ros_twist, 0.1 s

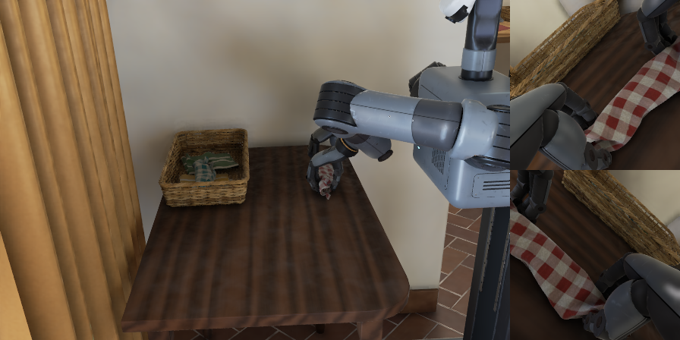R 300 -430 15, 0 0 -100, 100 6 0, 9, tips 17 34 122, 24 57 123, 6 61 124, -14 63 120. L 325 -260 17, 0 -7 -100, -93 37 -2, 22, tips 17 -23 124, 25 -63 125, 6 -61 124, -13 -56 121. Base. Camera 538 1063 648, -1 -92 -40, -100 3 -4

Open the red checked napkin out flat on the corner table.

right_twist: {linear: {x: 0.000, y: 0.000, z: 0.000}, angular: {x: 0.00, y: 0.00, z: 0.00}}
right_gripper: {position: 0.000}
right_thumb: {thumb_x: 0.000, thumb_y: 0.000, thumb_z: 0.000}
right_index: {index_x: 0.000, index_y: 0.000, index_z: 0.000}
right_middle: {middle_x: 0.000, middle_y: 0.000, middle_z: 0.000}
right_ring: {ring_x: 0.000, ring_y: 0.000, ring_z: 0.000}
left_twist: {linear: {x: 0.000, y: 0.000, z: 0.000}, angular: {x: 0.00, y: 0.00, z: 0.00}}
left_gripper: {position: 0.007}
left_thumb: {thumb_x: 0.000, thumb_y: 0.000, thumb_z: 0.000}
left_index: {index_x: 0.000, index_y: 0.000, index_z: 0.000}
left_middle: {middle_x: 0.000, middle_y: 0.000, middle_z: 0.000}
left_ring: {ring_x: 0.000, ring_y: 0.000, ring_z: 0.000}
cmd_vel: {linear: {x: 0.000, y: 0.000}, angular: {z: 0.00}}
